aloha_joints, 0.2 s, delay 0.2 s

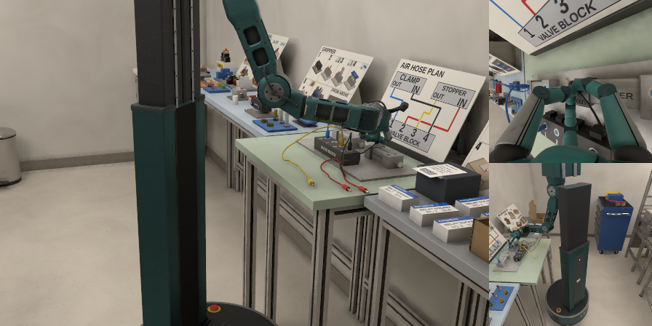R joints -20 15 67 89 -72 82, 422 346 75, -3 73 -68, 3 -68 -73, 2, tips 0 4 145, 11 6 151, -10 6 151. Torso joints 791. Base. Camera 760 -1366 535, -40 86 -31, 91 43 1
[-0.353, 0.255, 1.171, 1.560, -1.254, 1.434, 0.01, 0.000, 0.004, 0.145, 0.011, 0.006, 0.151, -0.010, 0.006, 0.151, 0.791, 0.000, 0.000, 0.000]

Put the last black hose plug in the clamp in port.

[-0.387, 0.257, 1.329, 1.438, -1.269, 1.621, 0.25, 0.000, 0.021, 0.131, -0.025, -0.015, 0.118, 0.026, -0.015, 0.117, 0.791, 0.000, 0.000, 0.000]
